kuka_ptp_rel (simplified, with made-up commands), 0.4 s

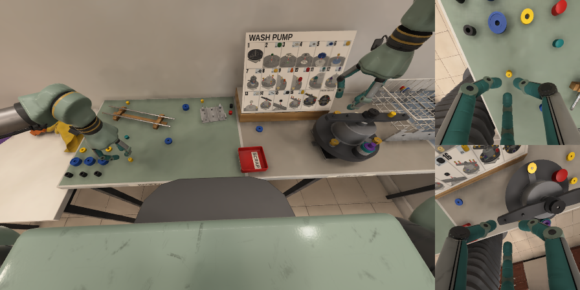R joints 124 67 -112 99 -118 121 -51, 441 -432 251, -1 -2 -100, -77 -63 2, 45, tips 0 -30 146, 26 16 147, -26 15 146. L joints 89 71 -99 124 -126 99 41, 378 354 75, -1 0 -100, 95 32 0, 24, tips 0 20 147, 18 -10 147, -18 -10 147. Torso joints 396. Base. Camera 94 -3 557, 53 -2 -85, -4 -100 0

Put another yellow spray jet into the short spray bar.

R: PTP_REL {A1 -0.13, A2 0.03, A3 0.03, A4 0.06, A5 0.01, A6 -0.13, A7 0.10}
R: GRIP(45.0)
L: PTP_REL {A1 -4.65, A2 -1.77, A3 -2.99, A4 -2.33, A5 -1.96, A6 -7.31, A7 3.58}
L: GRIP(24.6)
SET_torso({t1 0.9})
